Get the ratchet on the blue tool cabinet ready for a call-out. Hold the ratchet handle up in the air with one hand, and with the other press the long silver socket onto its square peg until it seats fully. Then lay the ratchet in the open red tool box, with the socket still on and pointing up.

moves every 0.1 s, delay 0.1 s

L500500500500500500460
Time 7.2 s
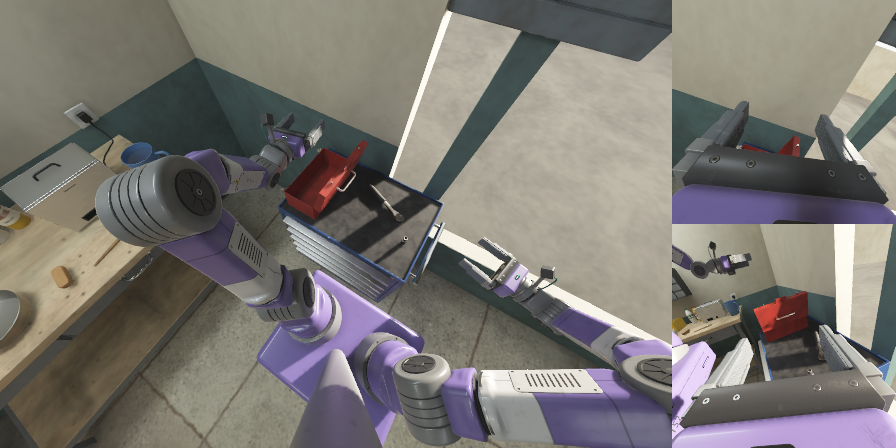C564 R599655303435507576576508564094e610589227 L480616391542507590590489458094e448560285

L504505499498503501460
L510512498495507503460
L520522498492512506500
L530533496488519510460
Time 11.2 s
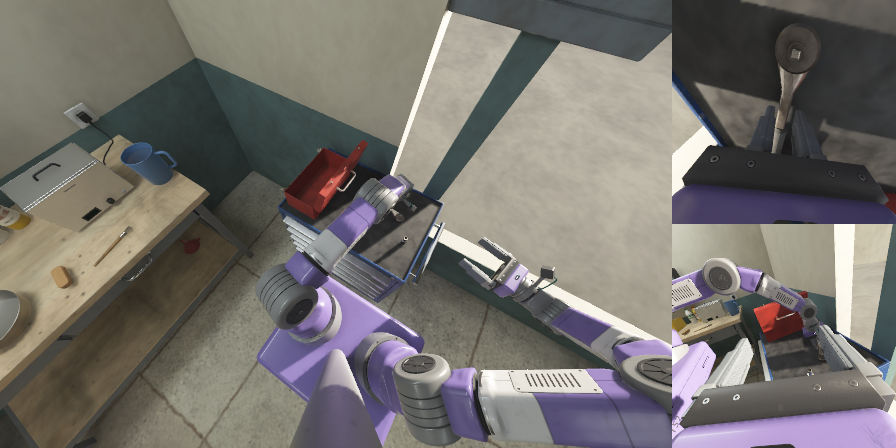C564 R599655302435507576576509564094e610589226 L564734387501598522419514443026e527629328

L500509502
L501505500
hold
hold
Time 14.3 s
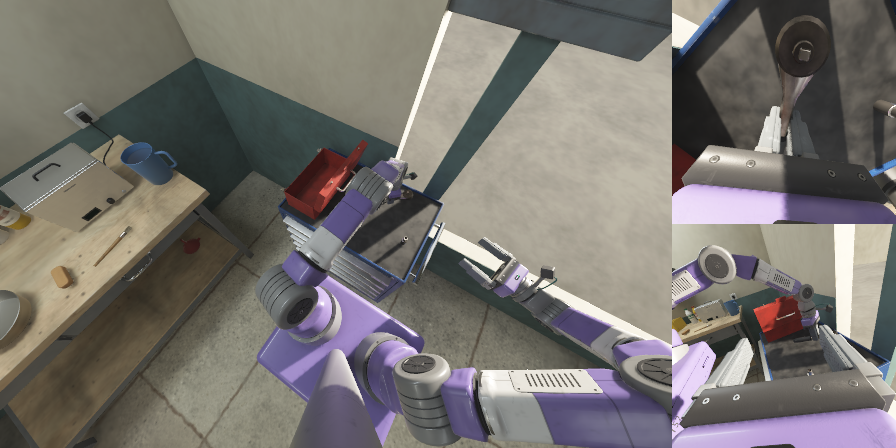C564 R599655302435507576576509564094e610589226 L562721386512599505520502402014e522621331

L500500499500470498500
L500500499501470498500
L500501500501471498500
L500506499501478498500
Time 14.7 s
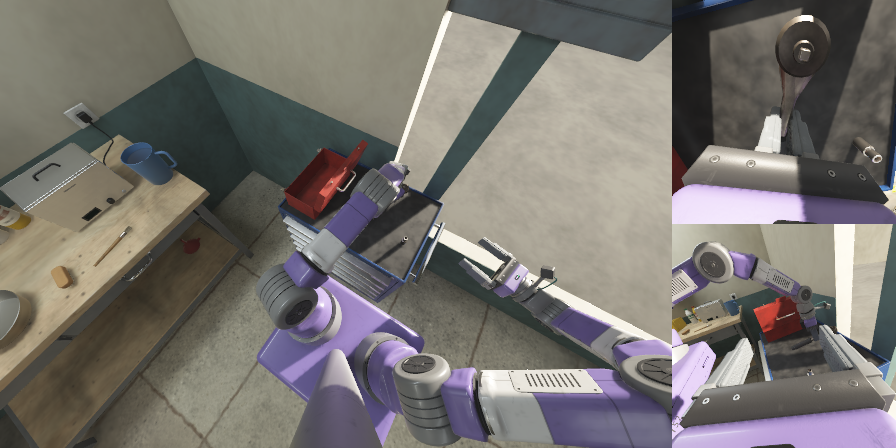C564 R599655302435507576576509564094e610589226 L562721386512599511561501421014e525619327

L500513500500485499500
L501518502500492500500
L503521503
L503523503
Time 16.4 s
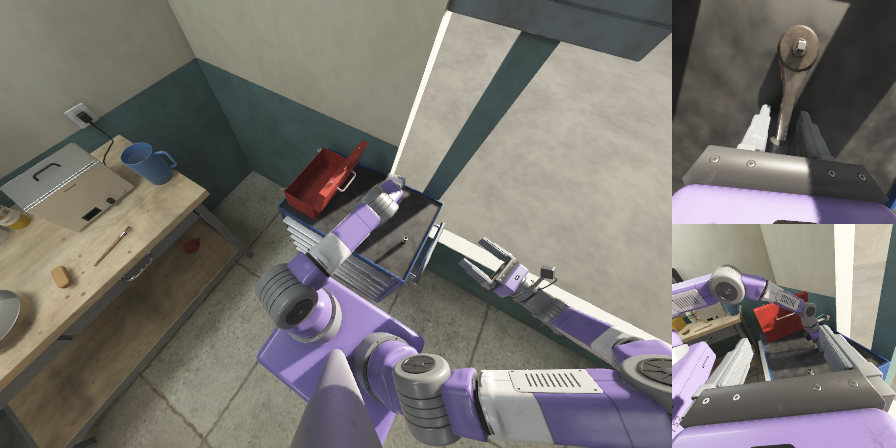C564 R599655303435507576576509564094e610589227 L564738388511598514579500438040e528635327

R500501501500500500461 L500500500501500499500
R499506504498500499500 L501498502505500496500
R497513509496501498500 L502496503511500491500
R493524517493501497500 L503494503515499488500
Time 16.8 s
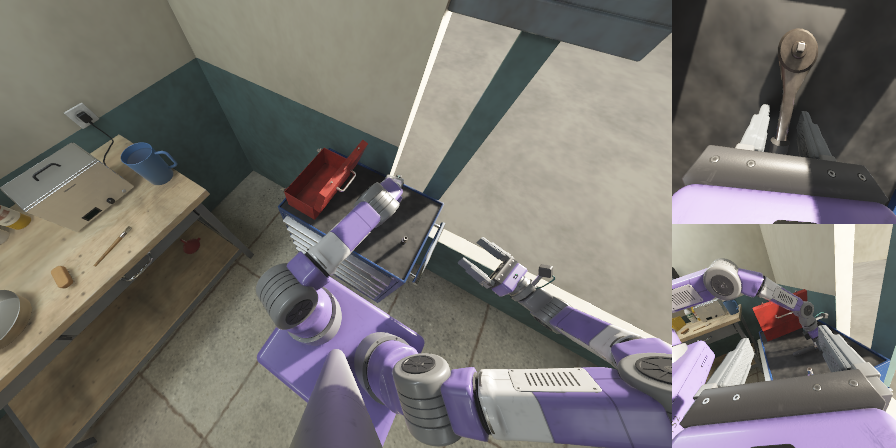C564 R599657304435509576576509564084e611589227 L564737388515597519579500438040e528633327

R490535524489502495500 L502493503518499486500
R487546531486503493500 L501492504519500486500
R485553534484503492500 L501490504520500486500
R483557535482504490500 L503488505520500485500
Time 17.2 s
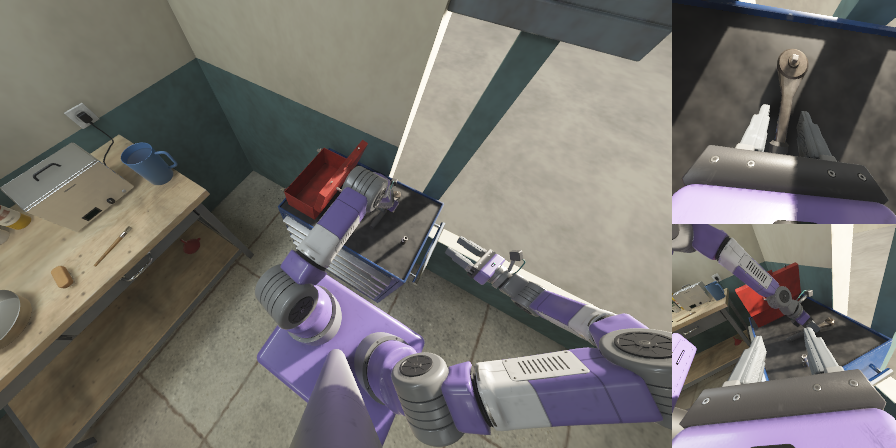C564 R595671313438523575579513561055e612593235 L565735389531586540579500439040e519622333

R482559534481506488500 L504488505520500484500
R480559533481507487500 L503489504518500486500
R480556531481508486500 L502492502514500489500
R483545525484508486500 L502495502508500493500
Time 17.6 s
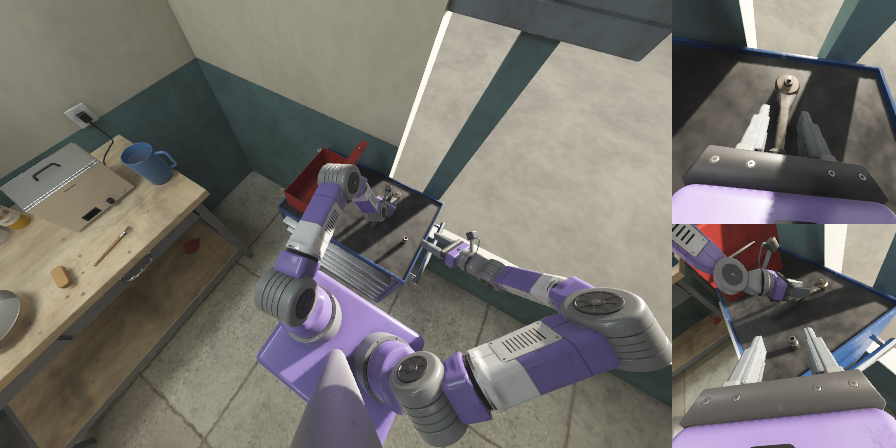C564 R586698329451555568586515549055e612600250 L566729390548562563579501439040e503627343

R487533517488507488500
R489527513489506490500
R488526511489506490500e476501535
R487525511488507489500e452489552
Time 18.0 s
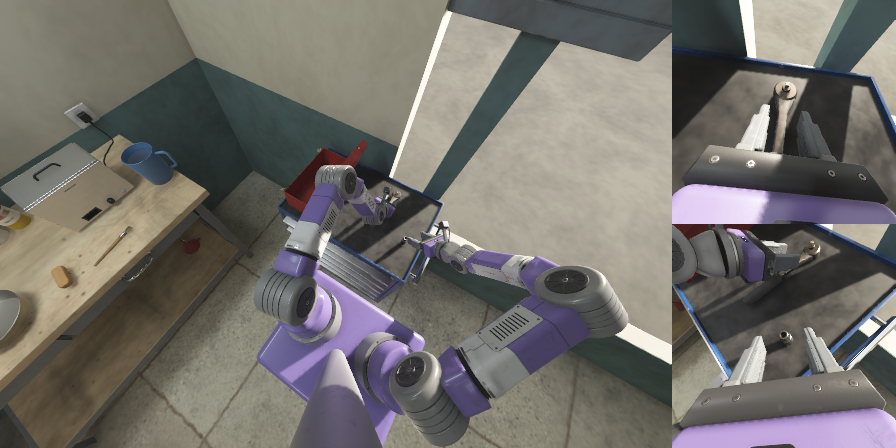C564 R580713337468574560592508539055e608606262 L566728391550557565579500439040e501630344

R489521510489508488500
R495511507494506491500
hold
hold
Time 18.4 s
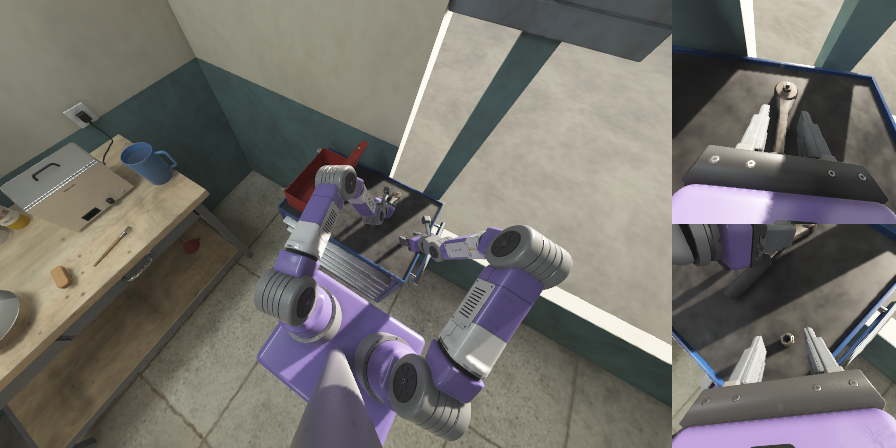C564 R577720340484584552595500530055e590602280 L567728391550557565579500439040e502630344

R501500500500501500500
hold
hold
R500505501500500500495 L501503501
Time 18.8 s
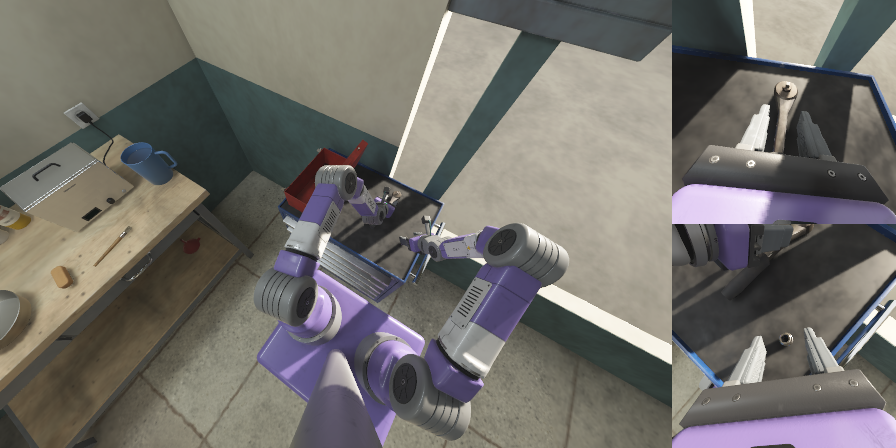C564 R577720340484584552596500529055e588602281 L567728391550557565579500439040e501630344

R499511502 L502506502
R498519504 L502510503499500501500
R498524505 L502512504
R499523503 L502512502
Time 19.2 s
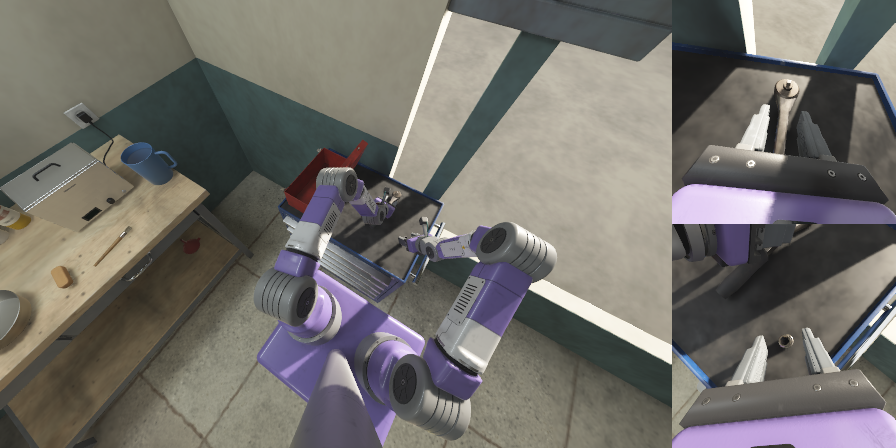C564 R576726341484584552596500529050e587605284 L567731392550558565579500439040e502632344

R500517502 L502509501
R500511501 L501505501
R500507500 L500503500
hold
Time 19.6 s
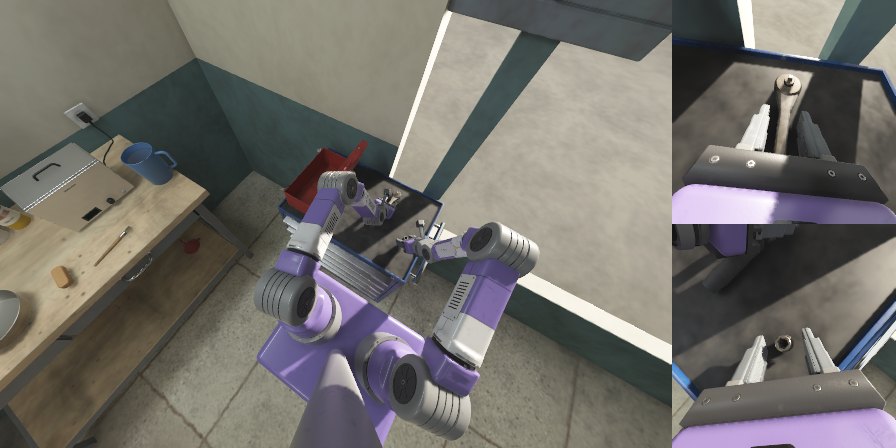C564 R576733342484584552596500529050e586612287 L568735393550558565579500439040e502636344

R500501500 L500501500
R500500500500500500460 L500501500500500500460
R500500500500500500460
R500500500500500500460
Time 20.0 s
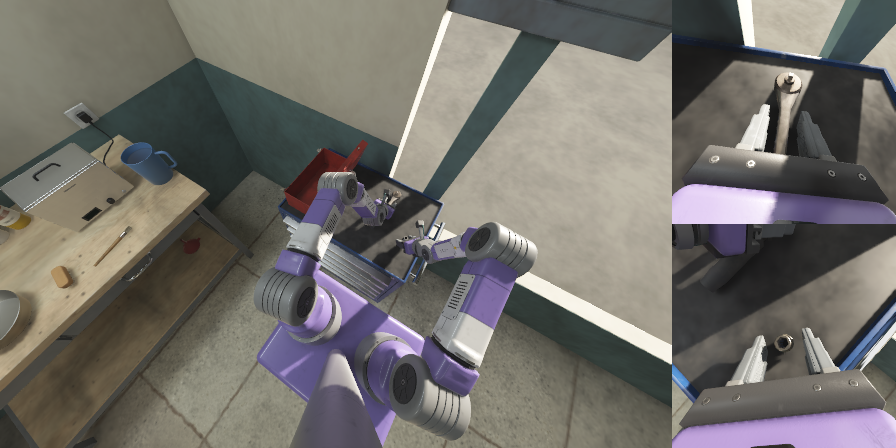C564 R576733342484584552596500529050e586613287 L568735392550558565579500439040e502637344

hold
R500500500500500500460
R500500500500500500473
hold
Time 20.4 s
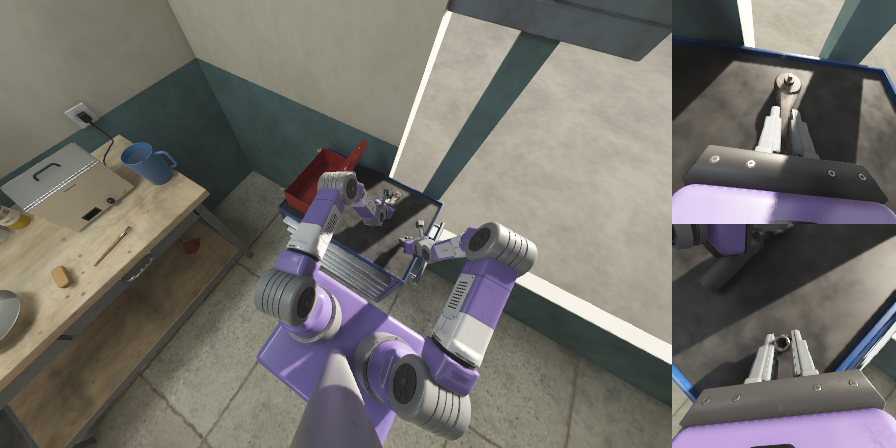C564 R576733342484584552596500529022e586613288 L568735393550558565579500439014e502636344

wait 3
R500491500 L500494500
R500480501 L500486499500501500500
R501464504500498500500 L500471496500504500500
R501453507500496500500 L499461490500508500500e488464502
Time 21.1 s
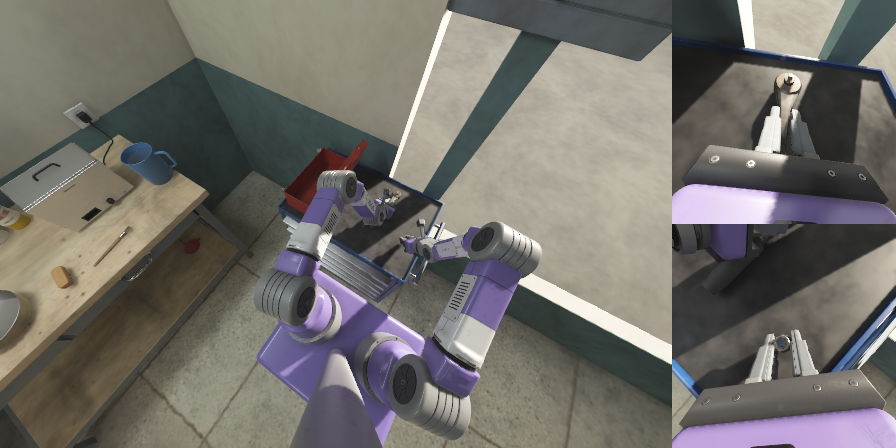C564 R576731341484584552596500529022e586609286 L567734392550558565579500439015e501634344

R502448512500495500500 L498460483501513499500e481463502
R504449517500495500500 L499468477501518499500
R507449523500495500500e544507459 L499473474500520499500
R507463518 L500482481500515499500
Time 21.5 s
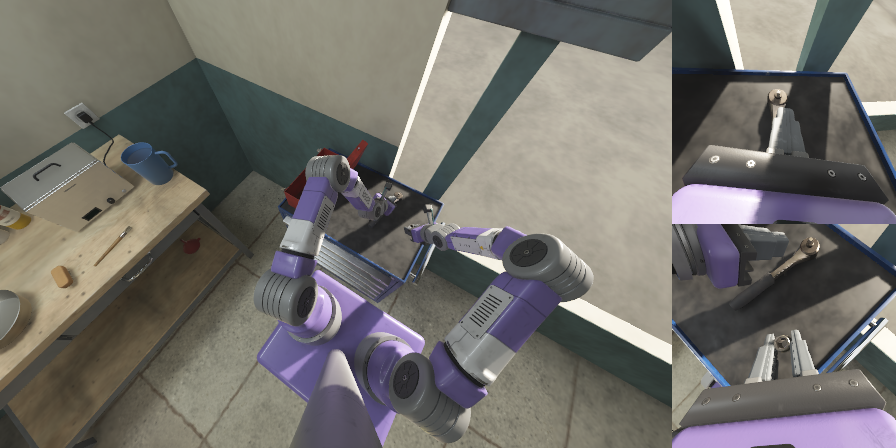C564 R577709347481584550594500535022e597600273 L567717386561557555567501426000e494620345

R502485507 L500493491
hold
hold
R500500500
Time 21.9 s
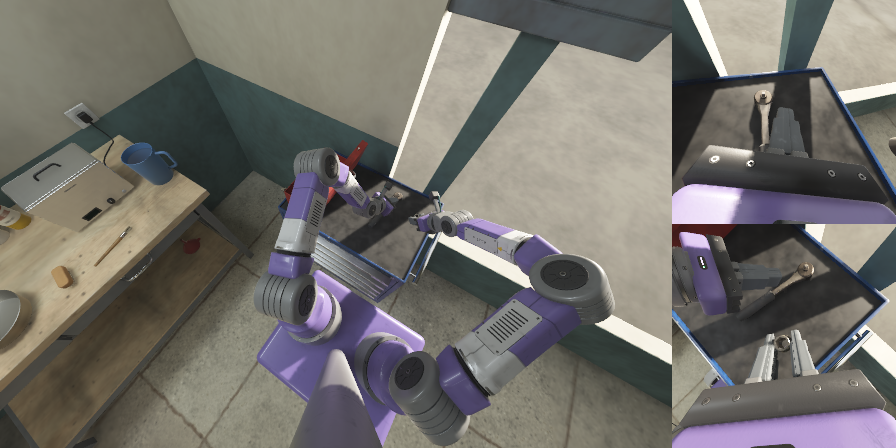C564 R579700351480584550593500538022e604602266 L567713381568556547557500418000e488616346

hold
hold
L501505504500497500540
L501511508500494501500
